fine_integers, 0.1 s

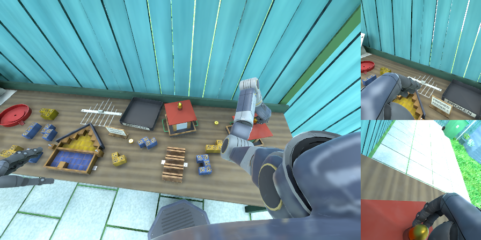R 411 -552 1018, 1 0 -100, -68 -74 -1, 16, tips 14 30 125, 24 62 126, 6 61 125, -10 42 56, -22 42 51. L 368 344 1207, 35 -59 -73, -92 -37 -14, 96, tips 15 12 123, 21 -106 124, 4 -106 125, -13 -107 122, -28 -104 102. Base. Head -18 54. Camera 102 -21 1652, 55 -18 -81, -30 -95 0
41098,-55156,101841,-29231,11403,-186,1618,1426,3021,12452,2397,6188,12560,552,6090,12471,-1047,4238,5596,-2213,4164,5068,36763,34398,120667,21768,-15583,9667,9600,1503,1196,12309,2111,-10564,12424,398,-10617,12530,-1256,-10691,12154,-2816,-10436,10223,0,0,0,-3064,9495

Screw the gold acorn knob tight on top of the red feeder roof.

41186,-55230,101894,-25720,18050,-47,158,1728,4679,12034,2277,5371,12343,555,5691,12276,-1070,4246,5584,-2147,4170,5138,36765,34320,120688,21764,-15582,9660,9600,1501,1195,12310,2111,-10563,12425,398,-10616,12531,-1257,-10690,12154,-2816,-10435,10223,1,-12,1,-3046,9496
